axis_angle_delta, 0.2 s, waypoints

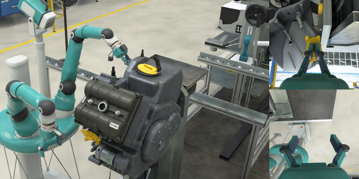R 514 -378 1068, 0 0 -100, 0 -100 0, 96. L 506 273 1264, 77 0 -64, 0 100 0, 5. Camera 1576 -1288 2133, -49 73 -47, 82 57 4

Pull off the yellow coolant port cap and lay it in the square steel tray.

right position: 0.0 0.0 0.0; rotation: -0.16 -0.99 -0.01 0.1
left position: -1.2 0.0 0.3; rotation: -0.39 0.85 -0.37 0.2; gripper: 0.0
